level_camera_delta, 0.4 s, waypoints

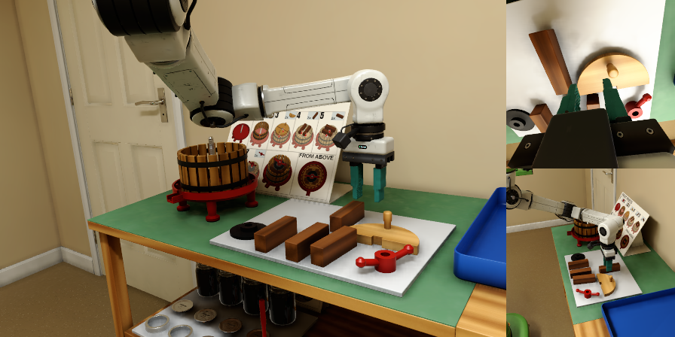R 227 288 879, 0 100 0, 77 0 -63, 38. Base. Camera 391, -2 24 97, 100 7 0

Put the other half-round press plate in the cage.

R536513479500498499500
